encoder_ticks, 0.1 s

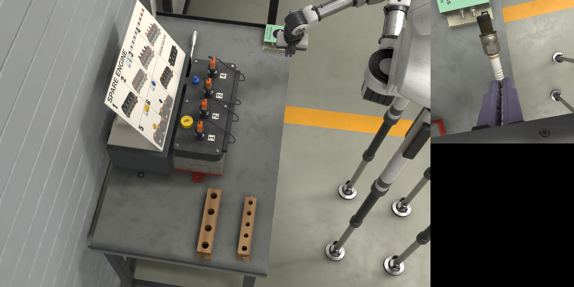R joints 94 105 -95 132 88 -82 118, 563 -217 136, 4 -20 -98, -98 -18 0, 4. Torso joints 644. Base. Camera 463 1059 1681, 14 -46 -87, -96 -29 0
3118,3243,967,3545,3044,1118,3386,4,644,0,0,2048

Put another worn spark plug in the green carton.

3121,3242,968,3539,3045,1116,3402,0,644,0,0,2048
